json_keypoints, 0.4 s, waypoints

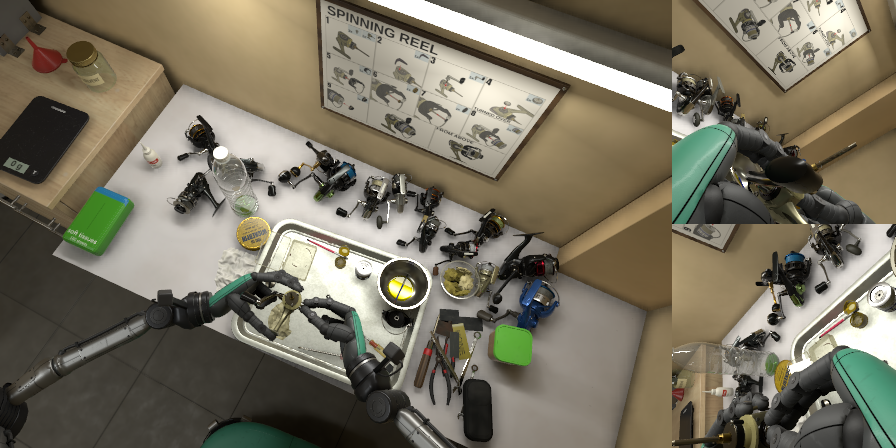R 519 20 222, 6 100 -2, 83 -7 -55, 0, tips 15 42 123, 23 53 124, 6 60 126, -10 42 56, -22 42 51. L 502 62 230, -10 -100 0, -99 10 7, 84, tips 16 5 125, 23 -91 126, 5 -97 126, -10 -43 56, -22 -42 51. Base. Camera 399 -78 1039, 34 12 -93, 35 -94 0
{"right": {"points": [511.7, -99.9, 224.9, 511.1, 20.4, 227.8, 527.8, 19.1, 216.7], "thumb": [15.4, 42.5, 123.1], "index": [23.0, 53.3, 124.3], "middle": [6.1, 59.8, 125.7], "ring": [-10.5, 42.2, 56.3], "little": [-22.0, 41.5, 51.3]}, "left": {"points": [514.2, 181.2, 230.4, 450.5, 67.0, 234.0, 554.2, 56.6, 227.0], "thumb": [15.9, 5.2, 125.0], "index": [22.5, -91.4, 125.9], "middle": [4.9, -97.1, 126.4], "ring": [-10.2, -42.7, 55.9], "little": [-22.1, -42.0, 50.7]}, "base": [0.0, 0.0, 0.000]}

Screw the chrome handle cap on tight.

{"right": {"points": [513.0, -98.8, 226.8, 517.4, 21.4, 232.9, 523.6, 20.5, 213.9], "thumb": [16.1, 52.2, 119.9], "index": [22.4, 50.6, 123.3], "middle": [5.4, 53.1, 122.4], "ring": [-10.7, 42.4, 56.0], "little": [-21.5, 41.1, 51.7]}, "left": {"points": [514.3, 178.9, 231.4, 457.3, 64.3, 234.7, 546.0, 54.9, 229.1], "thumb": [16.2, -27.0, 126.5], "index": [22.7, -73.6, 125.9], "middle": [5.5, -79.8, 126.2], "ring": [-10.6, -42.2, 55.7], "little": [-21.7, -42.0, 50.6]}, "base": [0.0, -0.1, 0.000]}
